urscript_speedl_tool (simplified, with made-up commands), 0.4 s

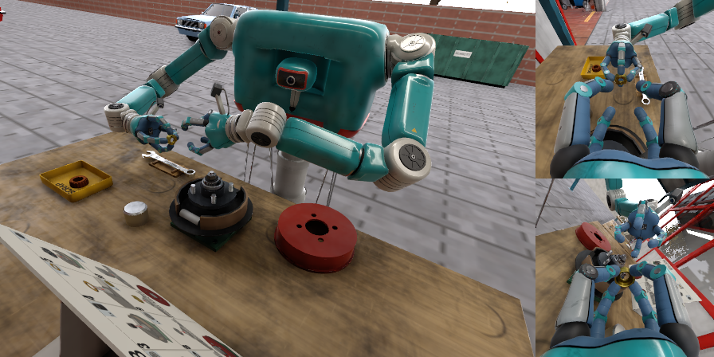R -231 311 662, 85 1 -53, -53 -6 -85, 22, tips 0 -18 122, 18 0 122, 0 18 122, -17 0 122. L -152 273 623, -79 36 50, 16 -66 74, 45, tips 0 29 123, 29 0 123, 0 -29 123, -29 0 123. Base. Camera 488, 5 53 85, 100 -9 0

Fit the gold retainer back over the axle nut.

right: speedl(in_tool([0.034, -0.002, -0.003, 0.00, 0.37, 0.15]), a=5)
right: rq_move(240)
right: set_thumb([0.000, 0.000, 0.000])
right: set_index([0.000, 0.000, 0.000])
right: set_middle([0.000, 0.000, 0.000])
right: set_ring([0.000, 0.000, 0.000])
left: speedl(in_tool([0.016, 0.008, 0.109, -0.28, 0.29, -0.01]), a=5)
left: rq_move(162)
left: set_thumb([0.000, 0.000, 0.000])
left: set_index([0.000, 0.000, 0.000])
left: set_middle([0.000, 0.000, 0.000])
left: set_ring([0.000, 0.000, 0.000])
set_base([0.000, 0.000, 0.000])
